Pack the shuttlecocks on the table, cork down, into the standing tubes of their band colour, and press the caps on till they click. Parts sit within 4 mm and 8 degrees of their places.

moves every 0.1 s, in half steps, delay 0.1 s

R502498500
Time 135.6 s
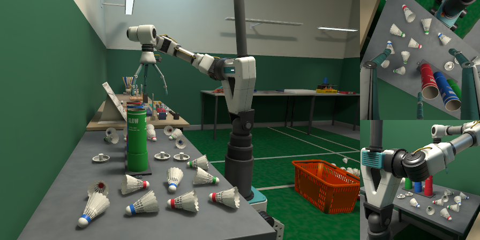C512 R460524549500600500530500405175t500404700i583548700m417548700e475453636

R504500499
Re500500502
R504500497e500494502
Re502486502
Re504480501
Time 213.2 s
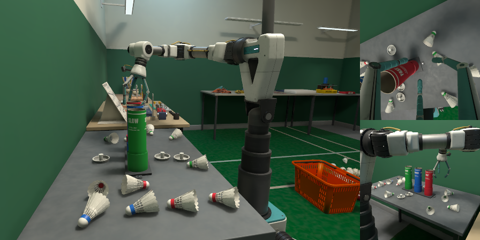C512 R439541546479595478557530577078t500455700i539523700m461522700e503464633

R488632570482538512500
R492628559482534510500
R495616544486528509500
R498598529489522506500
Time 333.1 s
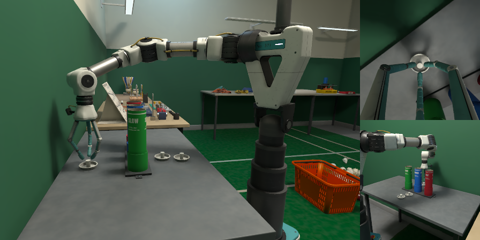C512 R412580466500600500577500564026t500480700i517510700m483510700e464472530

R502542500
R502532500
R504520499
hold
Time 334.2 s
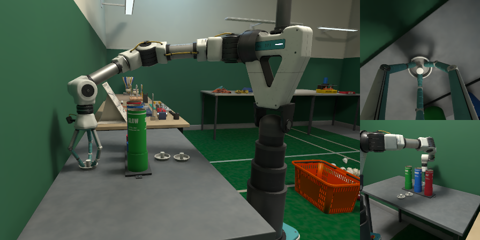C512 R412588466500600500577500564025t500481700i516509700m483510700e464476528

Rt500506500i495497500m505497500
Rt500506500i495497500m505497500
Rt500506500i495497500m505497500
Rt500504498i494497497m505497497
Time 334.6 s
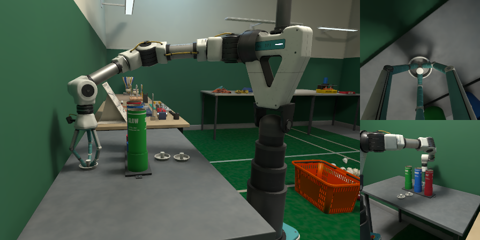C512 R412588466500600500577500564012t500488700i511506701m488507700e464476528

Rt500509496i488493494m512493494
Rt500514494i482489491m518490491
hold
R502494500
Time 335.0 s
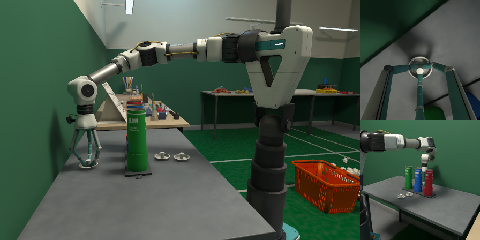C512 R412588466500600500577500564010t500489699i510506699m489506699e464476528

R502480500
R504460501
R509432502
R513406505
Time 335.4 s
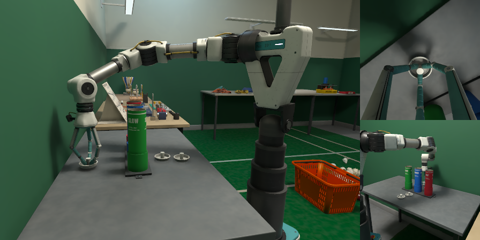C512 R412585466500600500577500564010t500489699i510506699m489506699e464475529

R523382512502500500500e508442539
R532366516e512436549
R541356522e516436556
R548354527e522440565
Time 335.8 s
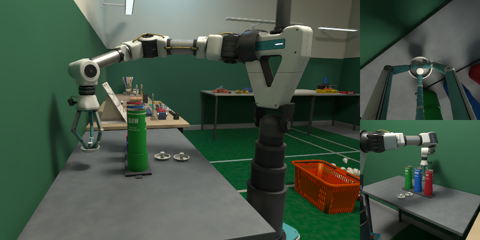C512 R415568467500600500577500564010t500489699i510506699m489506699e465467535

R556356531
R560358534
R567362537
R572366540i482491492m517489493
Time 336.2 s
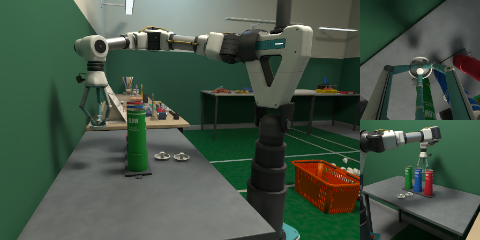C512 R423546472499600500577500564010t500489699i510506699m489506699e469458545

R581374544
R590384551
R602408558e544498583
R609434563e547514586
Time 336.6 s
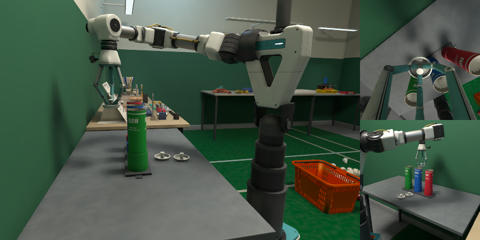C512 R435527479499600500577501564010t500489699i509506699m489506699e475454557

R607468561e545524580
R595494556i483490493m518491493
R572516540
R548528527
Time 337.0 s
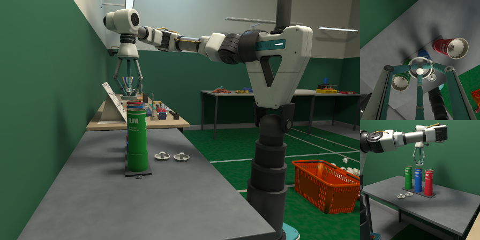C512 R450522488499600500577501564010t500489699i509506699m489506699e482456570

R527524513
R513516505
hold
hold
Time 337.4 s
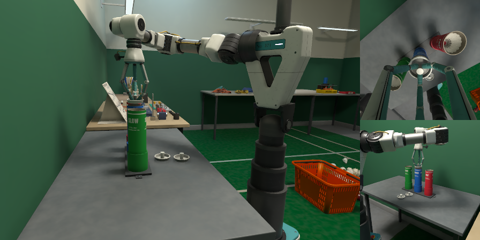C512 R454526491500600500577500564010t500489699i509506699m489506699e484459574

hold
hold
R502510500
R500520500
R500528500
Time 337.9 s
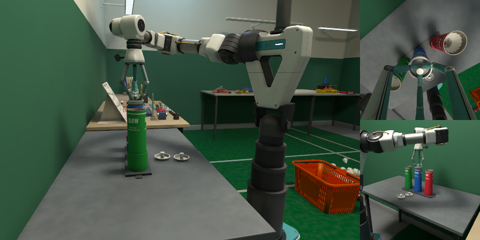C512 R454527491500600500577500564010t500489699i509506699m489506699e484460574

R502528500
R502526500
R504524499i483490493m519491492
R504524499
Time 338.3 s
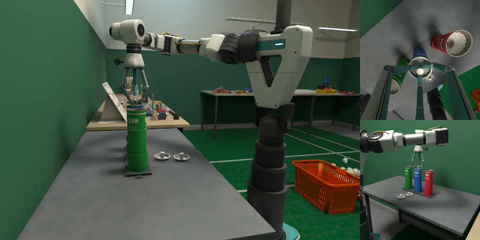C512 R454531491500600500577500564010t500490699i509506699m489506699e484461574

R502530500
R502530500m517490493
R502528502
R502514502
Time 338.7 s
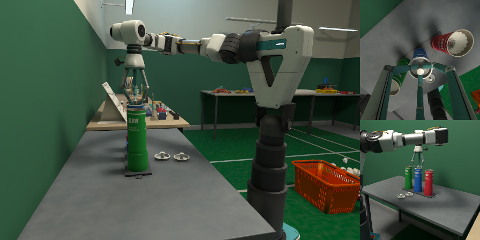C512 R454531490499600500577500564010t500490698i510506698m490507698e484461574

R502500502
R502490502
R502484502
R504484501
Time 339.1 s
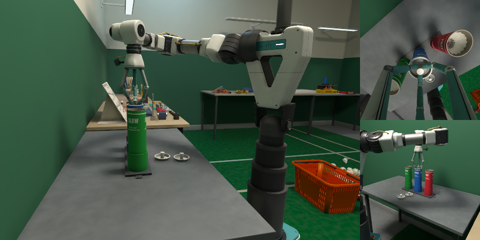C512 R454531490500600500577500564010t500490699i509506699m489507699e484461574

hold
hold
hold
hold
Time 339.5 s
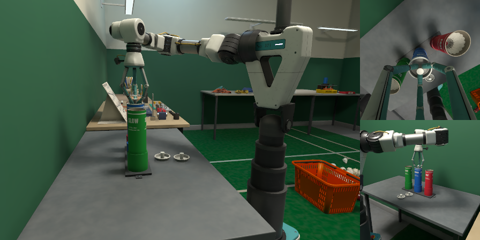C512 R454530491500600500577500564010t500490699i509506699m489506699e484461574

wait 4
R504496499
hold
hold
R504502499t500506498i491494497m509495497
R504508499t500499500i500500501m500500501
Ri501500500m499500500
R502504500t500499500i501501500m499501500
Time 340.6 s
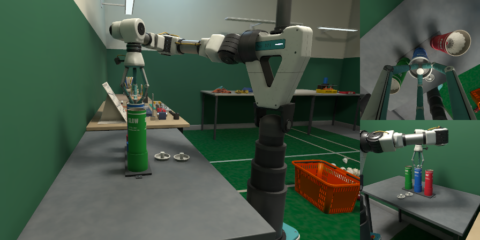C512 R454530491500600500577500564012t500489699i510507700m488507699e484461574

Rt500498500i502501499m499501499
R502494500t500497500m498501500
R502466500t500494500i505503500m495503500
R508438498t500495500m496502500
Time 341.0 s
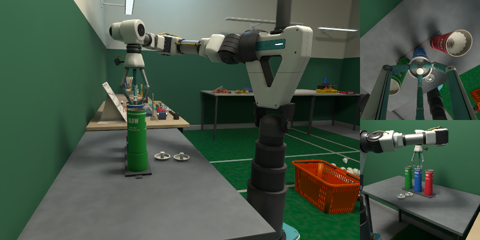C512 R454531491500600500577500564016t500486699i512508699m487508699e484461574

R526424499500494500500t500496500i504502500e508482507
R553432501500488500500
R586470502500480500500i501500500
R611514503500476500500
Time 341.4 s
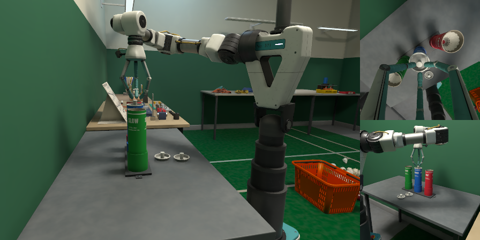C512 R457522490500600500576500565026t500481699i517510699m483510699e485459574

R619560504500474500500
R617590504500472500500
R609608502500472500500
R601618503500472498500
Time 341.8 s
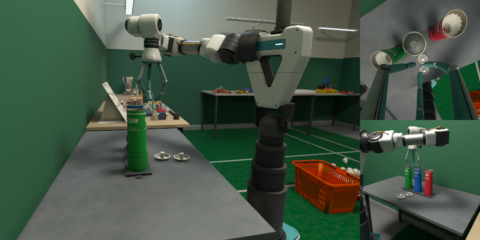C512 R473527491499600500566500575027t500480699i517510700m483510699e487462578

R595624503500472498500
R591626504500472498500
R588630502500472500500
R584630501500472500500
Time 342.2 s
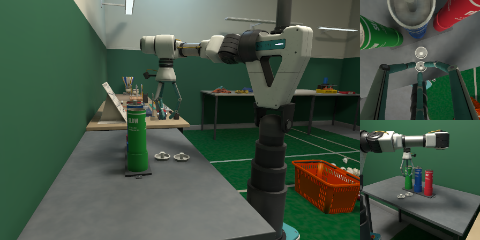C512 R488546491500600500554500584027t500480699i517510700m483510699e488467579

R576628501500472500500
R566622501498474498500
R551610502498478498500e483532475
R537594500498484500500e486536481
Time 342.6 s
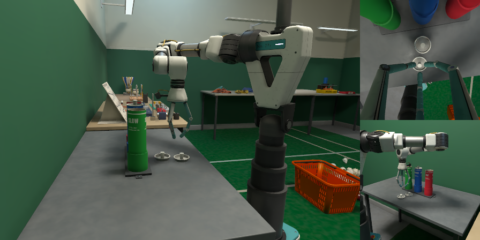C512 R499566491500600501541499591027t500480699i517510700m483510699e484469574

R525564501500490500500
hold
hold
hold
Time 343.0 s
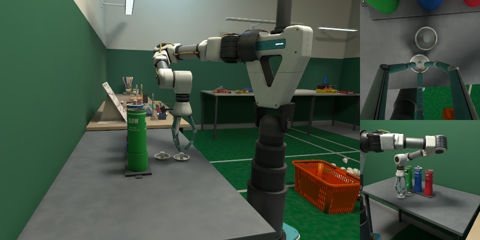C512 R504579492500600501535500594027t500480699i517510700m483510699e481473570

hold
hold
R502498500
hold
R500500500
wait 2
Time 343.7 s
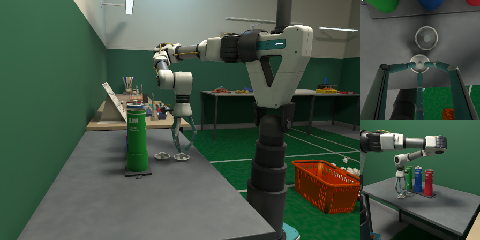C512 R504579492500600500535500594027t500480699i517510700m483510699e481473570

hold
R504516499
R504534499
R504544499
R502544500
